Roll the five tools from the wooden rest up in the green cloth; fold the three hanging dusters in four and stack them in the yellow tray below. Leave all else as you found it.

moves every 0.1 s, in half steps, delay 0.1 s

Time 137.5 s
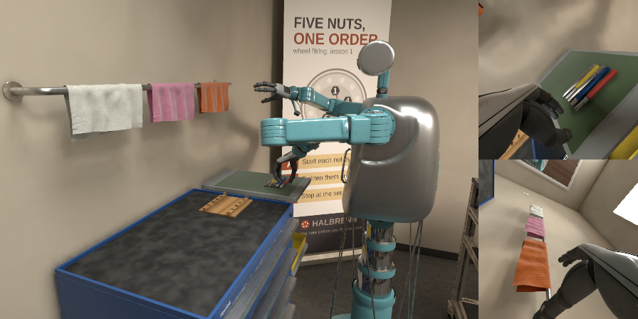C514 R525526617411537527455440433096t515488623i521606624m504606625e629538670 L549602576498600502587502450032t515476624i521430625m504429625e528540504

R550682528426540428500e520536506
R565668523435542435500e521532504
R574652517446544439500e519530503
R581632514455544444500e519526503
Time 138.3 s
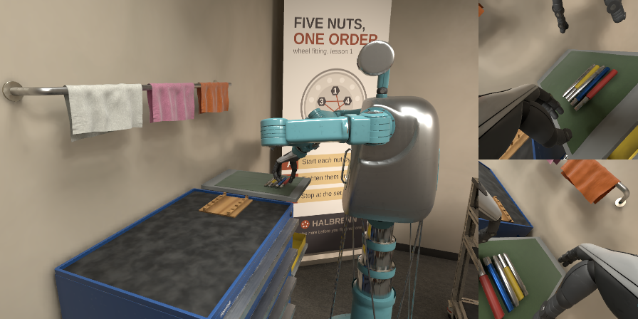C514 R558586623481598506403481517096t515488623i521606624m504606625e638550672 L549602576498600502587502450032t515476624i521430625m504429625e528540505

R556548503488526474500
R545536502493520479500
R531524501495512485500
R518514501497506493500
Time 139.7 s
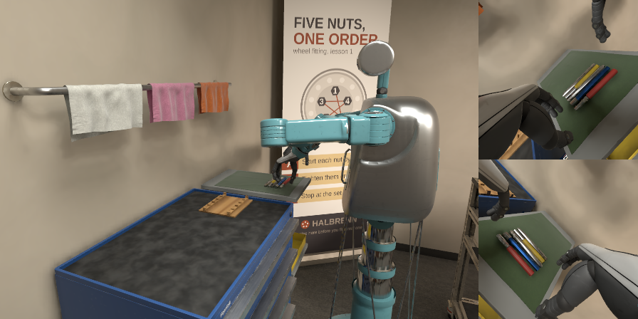C514 R570596623498600500406498533078t515500624i521592625m504593625e641554672 L549603576498600502587502450042t515481624i521425625m504425625e528541505

R498516501t500514500i500488500m500488500 L498506501
R498516501t500513500i500488500m500488500 L498506501498500501500
R500516500501500497500t500504500i500499500m500499500 L498506501
R500516500t500511499i500494499m500496499 L498506501
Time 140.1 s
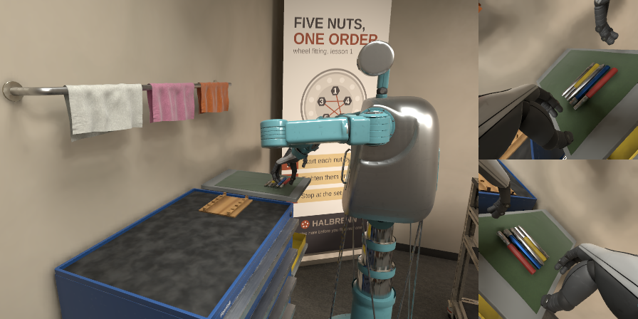C514 R569600623498600501406498533048t515515624i521578625m504579625e641555671 L548604576498600501587502450042t515481624i521425625m504425625e528541505

R500514500500500500500t500501500i500498500m500497500 L498506501
R500514500t500504500i500495500m500497500
R500514500t501513498i500489499m500493499 L501506502
R500516500t500501500i500499500m500499500 L501506502499498498500
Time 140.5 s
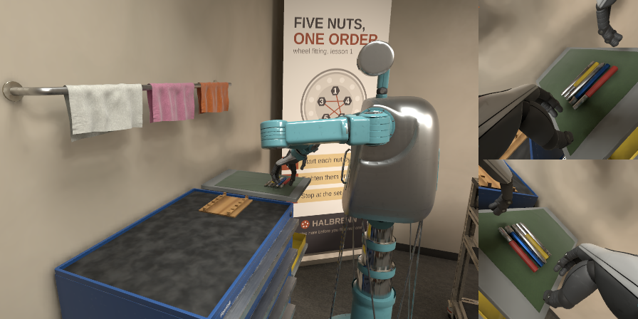C514 R569603623499600501406499533041t515520624i521575625m504577625e641557671 L548605576498600501587502450042t515481624i521425625m504425625e528542505

R498516501t500497500i500502500 L498506501
R500516500 L498506501500500500500
R500514500i500503500 L498508501
R500514500 L500510500
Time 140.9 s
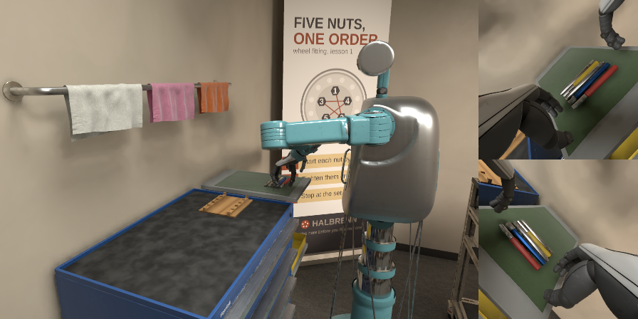C514 R569606623499600501406499533040t515520624i521574625m504575625e642558671 L548607576499600501587502451042t515481624i521425625m504425625e529543505

R500516500 L500512500
R500518500 L500516500
R500518500 L500518500e502504504
R500518500 L500518500
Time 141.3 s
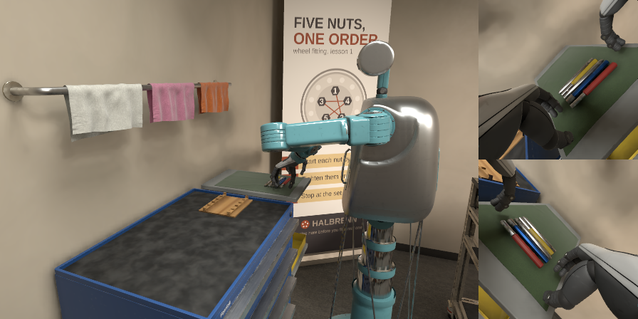C514 R569610623499600501406498533042t515519624i521575625m504576625e642560670 L548610576499600501587502451042t515481624i521425625m504425625e529545506

R500516500 L498514501
R500514500 L499514498
R500510500 L500510500
R500506500 L500506500
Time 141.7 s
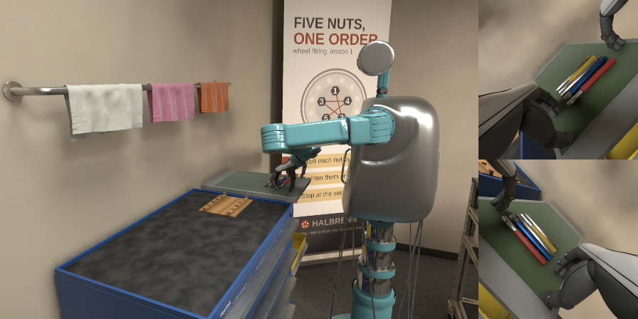C514 R569613623499600501406499533042t515519624i521575625m504576625e643561670 L548613576499600501587502451042t515481624i521425625m504425625e529546506

hold
hold
hold
R500502500
R500504500 L500504500
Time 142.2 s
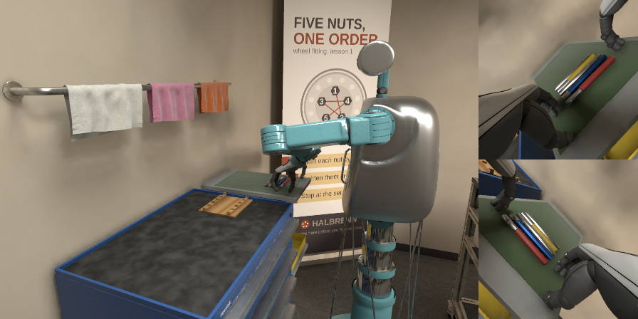C514 R569613623499600501406498533042t515519624i521575625m504576625e643562670 L548613576499600501587502451042t515481624i521425625m504425625e529546506

R500504500 L500506500
R500506500 L500506500
R500506500 L500506500
R500506500
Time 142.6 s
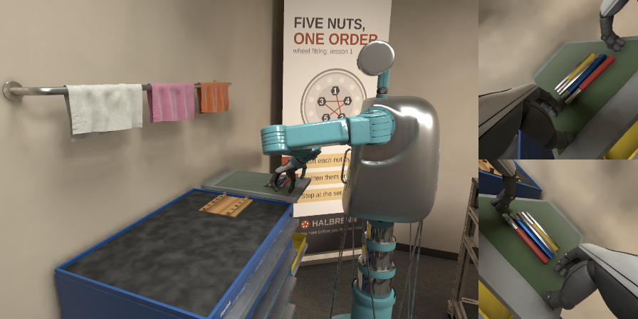C514 R569614623498600501406498533042t515519624i521575625m504576625e643562669 L548614576499600501587502451042t515482624i521425625m504425625e529547506

hold
Rt500499501
Lt501501501
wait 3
R501506502t501502500 Lt501498500i500501500m500501500
R499506503t501506499i500497500m500498500 L498506501t501494499i500503500m500502500
R497506503t500504500i500496500m500496500 L496506502t500496500i500504500m500504500
R495504502t501507499m500498500 L495504502t501493499m500502500
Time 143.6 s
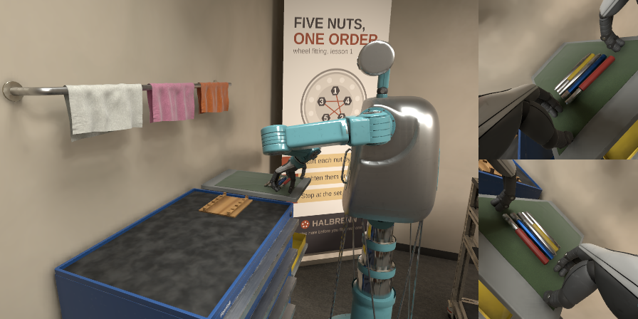C514 R569614623499600500406499533039t515520624i521574625m504575625e643562669 L548614576499600501587501450039t515480624i521426625m504426625e529547506

R495504502t500501500i500499500m500499500 L495504502t500499500i500501500m500502500
R495504502t500501500i500499500m500499500 L493504503t501497500i500502500m500502500
R495504504t501507499i500495499m500497499 L495504502t501490498i500507499m500505499
R495504504t500501500i500499500m500498500 L495504502t502479495i499514497m500507498
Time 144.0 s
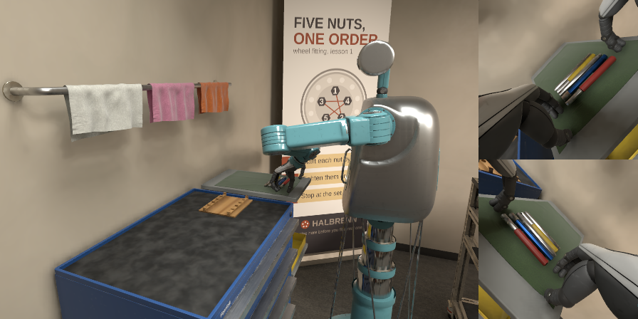C514 R568614624499600500406499533035t515522624i521571625m504572625e642562669 L547614577499600501587501450033t515477624i521429625m504429625e529547506

R495504504t500503500i500496500m500496500 L495506502t502474492i499517495m501509497
R495504502t500502501m500496501 L495504502t502480493i499514496m501508498
R496504502i500497500m500496500 Lt501488496i500509498m500507499
R496504502t500503500i500496500m500495500 L496502502m500505499
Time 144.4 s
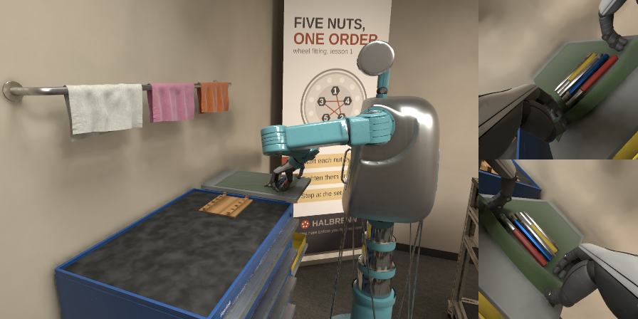C514 R567614624499600501406499533028t515525624i521567625m504568625e642562669 L546615577499600501587502451001t517456618i520442623m505438623e529547506

R495506502t500505500m500495500 L495504502t501491497i500510497m500505499
R495506502t500505500i500496500m500495500 L495506502t501490496i500511496m500504499
R495504502i500496500m500495500 L495506502t501489496i499512496m500504500
Rt500505500i500496500m500496500 L495506502t501488496m500504500
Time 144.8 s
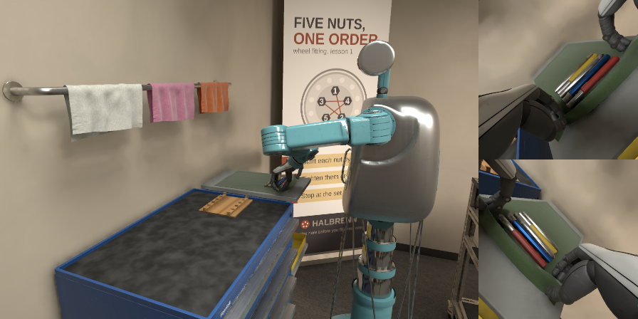C514 R566614624499600501406499533019t515529625i521563625m504562625e641562669 L545615578498600501587502451000t517456619i521442623m504443622e529547506

R495506502t500505500i500496500m500495500 L495506502i499513495m500504499
R495506502t500505500i500496500 L494506501t501486495i500514495m500505499
R495506502t500505500i500496500m500495500 L494506501i500515494m500505498
R495506502t500505500i500496500m500495500 L495506502t501486494m500505498
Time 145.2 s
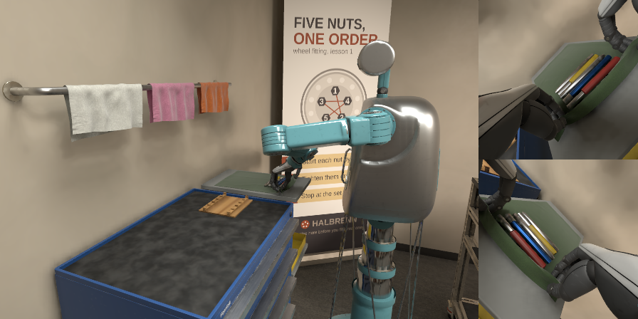C514 R566614625499600501406498533009t515534625i521558625m504557625e641562669 L545614578498600501587502450000t517455620i521442624m504444623e529547505

Rt500505500i500496500m500495500 Lt501485494i499516494m500505498
Rt500505500i500496500m500495500
R499504503t500506500i500495500m500494500 L498506501
R499506503t500506500i500495500m500494499 Lt500484493i498517493m501505498
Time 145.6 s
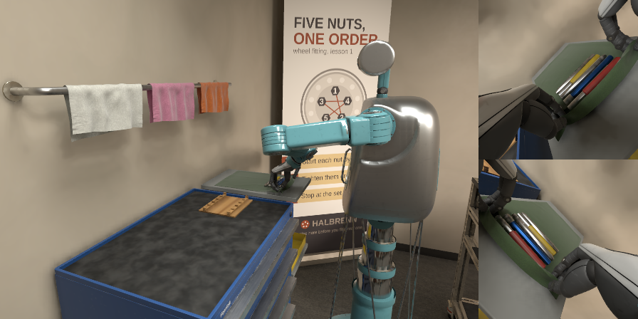C514 R565614625498600501406498533000t515538625i521554625m504553626e641562669 L544614578498600501587502451000t518455621i522442625m504446623e529547505

Rt500507499i500494499m500494499 L498506501
Rt500505498m500497498 Li498518493
Rt501516494i499490496m500493496
Rt503527489i498484493m501490494 L499506498m500505498
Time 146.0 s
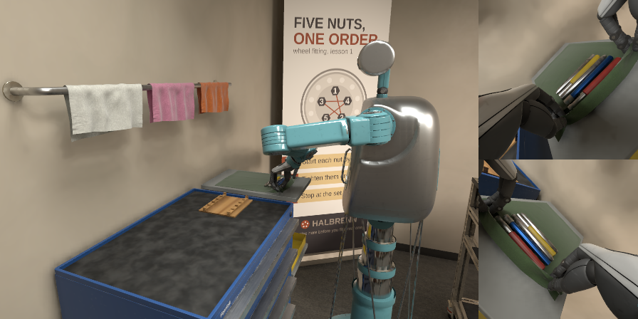C514 R565614625498600501406498533000t515538626i522552626m504551627e641562669 L544614579498600501587502450000t517455621i521442625m505447623e529547506

Rt504533486i498481491m501488494 Lt501483492
R501506502t504532486 Li499519493
hold
Ri499480491 Li499519492m500505498
